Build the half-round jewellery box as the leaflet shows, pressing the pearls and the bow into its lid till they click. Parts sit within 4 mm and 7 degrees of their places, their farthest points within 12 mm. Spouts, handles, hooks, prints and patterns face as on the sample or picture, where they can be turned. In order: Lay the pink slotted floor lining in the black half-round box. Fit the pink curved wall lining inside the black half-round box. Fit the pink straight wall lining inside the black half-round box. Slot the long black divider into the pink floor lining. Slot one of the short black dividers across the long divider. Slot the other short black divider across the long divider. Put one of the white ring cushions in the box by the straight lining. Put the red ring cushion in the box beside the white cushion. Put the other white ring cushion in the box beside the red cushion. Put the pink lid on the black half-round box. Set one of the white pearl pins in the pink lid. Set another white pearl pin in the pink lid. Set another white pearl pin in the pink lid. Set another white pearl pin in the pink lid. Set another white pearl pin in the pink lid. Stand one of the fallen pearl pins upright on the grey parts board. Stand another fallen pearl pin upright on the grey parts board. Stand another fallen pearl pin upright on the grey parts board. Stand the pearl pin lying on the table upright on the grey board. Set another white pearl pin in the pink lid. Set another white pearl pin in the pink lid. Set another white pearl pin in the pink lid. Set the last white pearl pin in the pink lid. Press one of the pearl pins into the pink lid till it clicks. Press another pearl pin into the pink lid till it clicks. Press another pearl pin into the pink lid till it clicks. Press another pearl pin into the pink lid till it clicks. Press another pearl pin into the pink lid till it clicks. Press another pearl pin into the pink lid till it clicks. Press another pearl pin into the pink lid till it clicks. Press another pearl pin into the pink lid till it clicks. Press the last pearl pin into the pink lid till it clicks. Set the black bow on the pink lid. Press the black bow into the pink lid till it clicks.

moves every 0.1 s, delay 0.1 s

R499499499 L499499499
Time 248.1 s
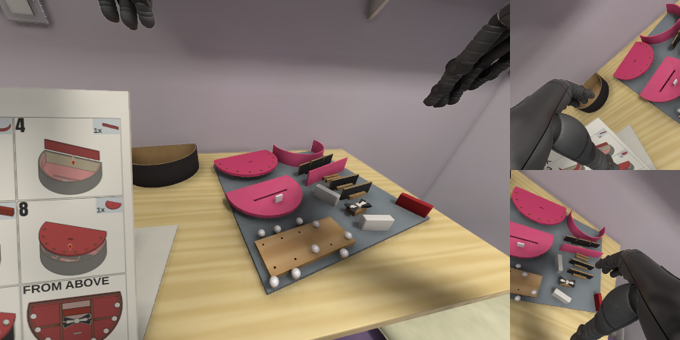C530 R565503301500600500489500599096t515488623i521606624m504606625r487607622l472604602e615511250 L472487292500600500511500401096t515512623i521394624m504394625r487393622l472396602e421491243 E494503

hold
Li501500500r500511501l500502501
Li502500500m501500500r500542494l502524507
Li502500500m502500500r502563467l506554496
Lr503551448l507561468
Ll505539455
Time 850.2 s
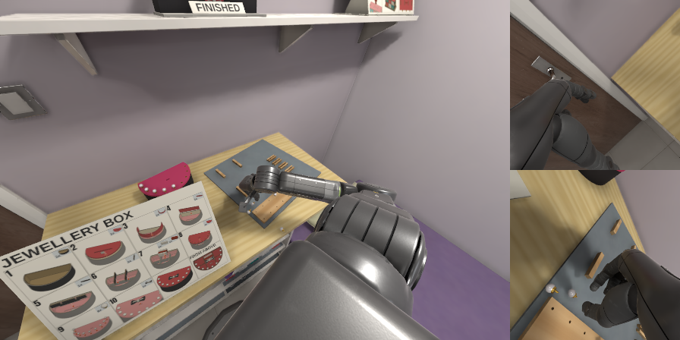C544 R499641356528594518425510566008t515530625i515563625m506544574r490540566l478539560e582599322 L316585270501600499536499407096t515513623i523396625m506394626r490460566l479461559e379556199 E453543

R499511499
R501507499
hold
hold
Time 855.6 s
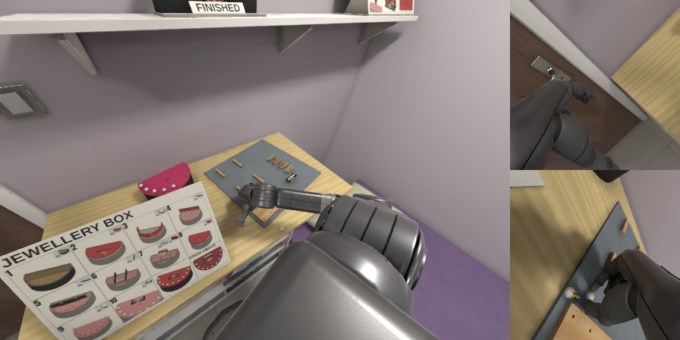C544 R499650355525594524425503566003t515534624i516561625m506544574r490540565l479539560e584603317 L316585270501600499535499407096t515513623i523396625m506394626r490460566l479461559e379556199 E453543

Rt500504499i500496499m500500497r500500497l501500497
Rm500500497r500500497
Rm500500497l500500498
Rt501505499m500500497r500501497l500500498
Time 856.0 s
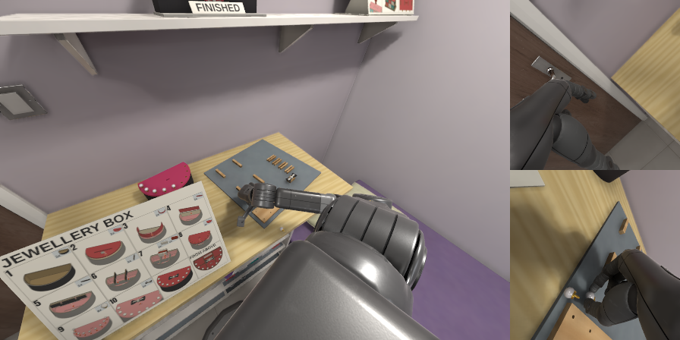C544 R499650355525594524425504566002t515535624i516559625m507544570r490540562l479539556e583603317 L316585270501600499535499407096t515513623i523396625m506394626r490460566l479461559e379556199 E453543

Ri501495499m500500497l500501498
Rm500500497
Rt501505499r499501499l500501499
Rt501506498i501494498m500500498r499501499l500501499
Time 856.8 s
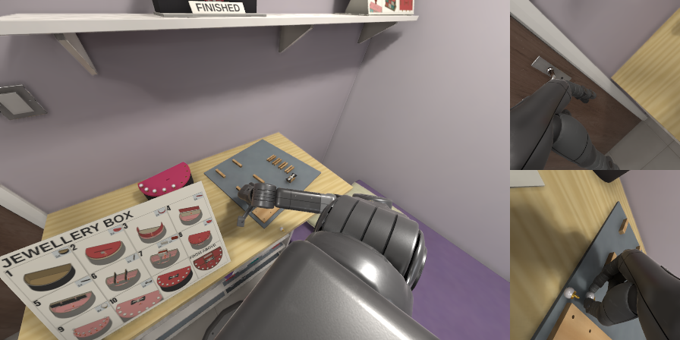C544 R499650355525594524425503566001t515536624i516559625m507544565r490542558l478541553e584603317 L316585270501600499535499407096t515513623i523396625m506394626r490460566l479461559e379556199 E453543

Ri501493498m500501499
Rr500500499
Rl500501499
Rm500500499
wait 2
R501495500
R501490500499500501500
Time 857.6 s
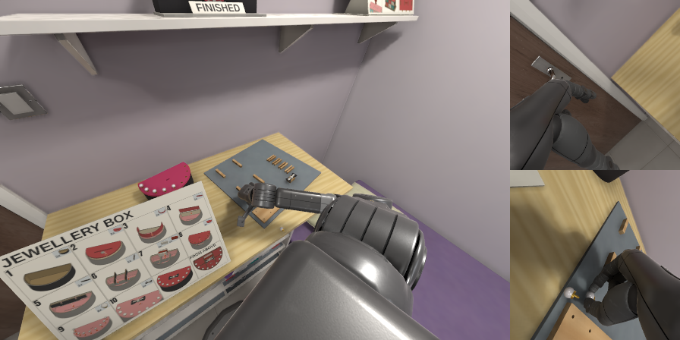C544 R499650355525594524425503566001t515536624i516559625m507545563r490543556l478542551e584603317 L316585270501600499535499407096t515513623i523396625m506394626r490460566l479461559e379556199 E453543

R503485501497498503500
R506485502493496504500
R509488503489494506500
R510493503486493508500
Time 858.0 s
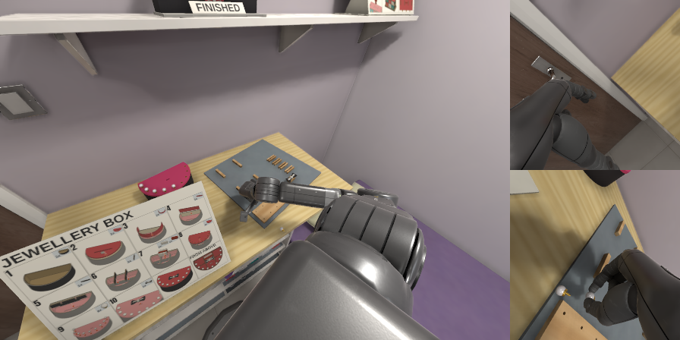C544 R500645356522596520423504563001t515536624i516559625m507545563r490543556l478542551e587597319 L316585270501600499535499407096t515513623i523396625m506394626r490460566l479461559e379556199 E453543

R511496503485493509500
R511496504485492508500
R511496504485492507500
R510497504484492507500
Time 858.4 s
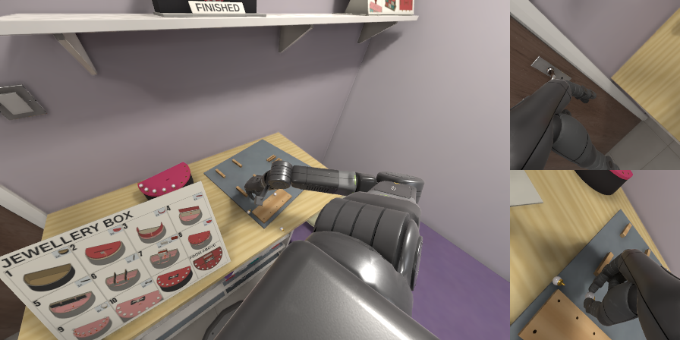C544 R504643356510599502416507554001t515536624i516559625m507545563r490543556l478542551e594583322 L316585270501600499535499407096t515513623i523396625m506394626r490460566l479461559e379556199 E453543

R510497503484493507500e504480505
R510497504484493507500e502487504
R510498504484492507500e500495503
R510500503484492508500e497503502
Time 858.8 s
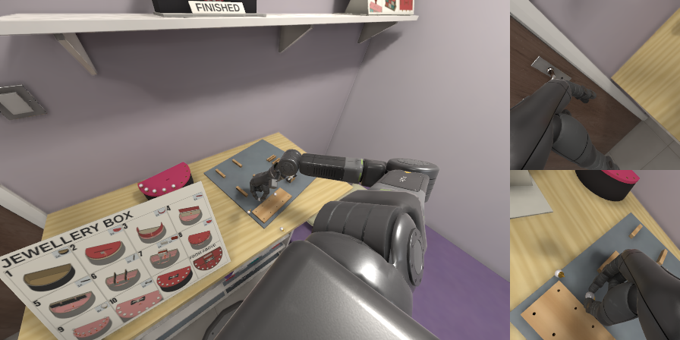C544 R507643357502598481410510543001t515536624i516559625m507545563r490543556l478542551e597575324 L316585270501600499535499407096t515513623i523396625m506394626r490460566l479461559e379556199 E453543

R510501503484492509500t502507498r500501499
R510501503485492509500
R510501503485492508500
R509502502485492507500
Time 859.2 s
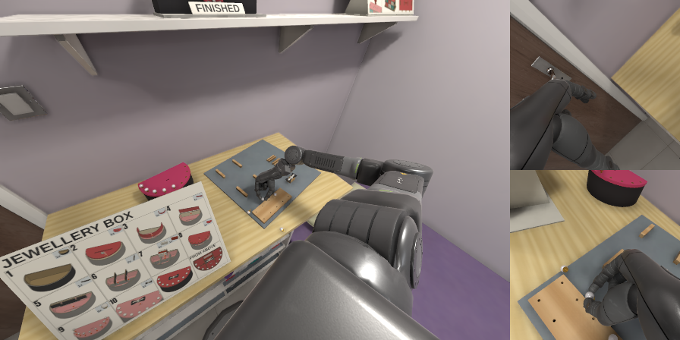C544 R511643359494591459405507530001t516536624i516559625m507545563r490543556l478542551e594578324 L316586270501600499535499407096t515513623i523396625m506394626r490460566l479461559e379556199 E453543

R509502503485492507500
R509502503485493507500
R509502503485493506500
R508502502487493504500
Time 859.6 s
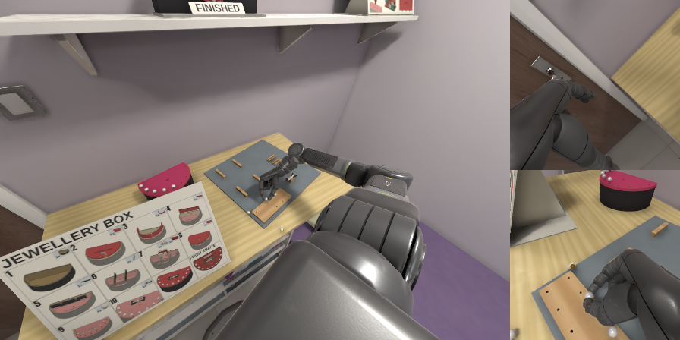C544 R515644359490580440402502519001t516536624i516559625m507545563r490543556l478542551e588585327 L316586270501600499536499407096t515513623i523396625m506394626r490460566l479461559e379556199 E453543

R505503501491495503500
R502504500495498501500
R501503499498499500500
R501501499
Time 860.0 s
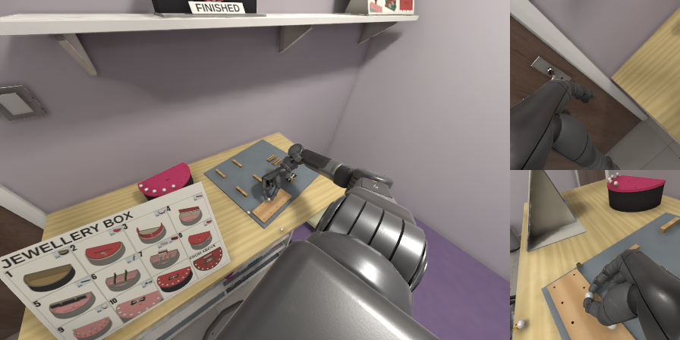C544 R517645360491570429401500512001t516536624i516559625m507545563r490543556l478542551e581591329 L316586270501600499535499407096t515513623i523396625m506394626r490460566l479461559e379556199 E453543

hold
R500499499500500500500
R500499499
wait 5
R500498499
hold
hold
hold
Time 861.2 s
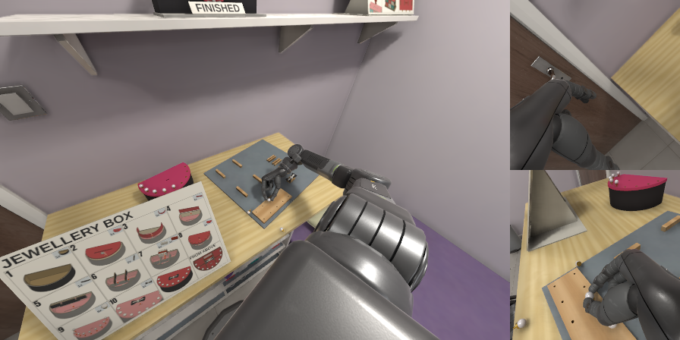C544 R517645360492569428401500511001t516536624i516559625m507545563r490543556l478542551e581592330 L316586270501600499535499407096t515513623i523396625m506394626r490460566l479461559e379556199 E453543

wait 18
R500500500
R500501500
R500501500
R500501500
R500501500
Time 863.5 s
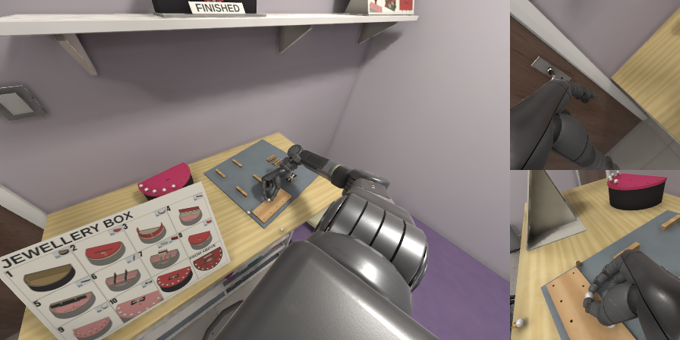C544 R517646360492569428401500511001t516536624i516559625m507545563r490543556l478542551e580592330 L316586270501600499535499407096t515513623i523396625m506394626r490460566l479461559e379556199 E453543

R501501500
R501501501
hold
R500500501
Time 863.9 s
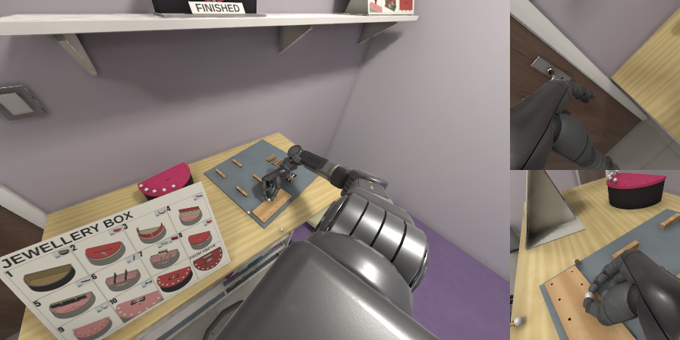C544 R517647361492569428401500512001t516536624i516559625m507545563r490543556l478542551e580592330 L316586270501600499535499407096t515513623i523396625m506394626r490460566l479461559e379556199 E453543

R501500502
hold
R501499501
hold
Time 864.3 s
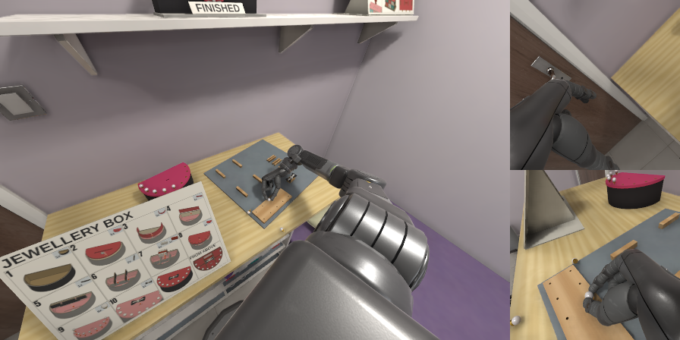C544 R518647361492569428401500512001t516536624i516559625m507545563r490543556l478542551e579593330 L316586270501600499535499407096t515513623i523396625m506394626r490460566l479461559e379556199 E453543

hold
hold
hold
hold
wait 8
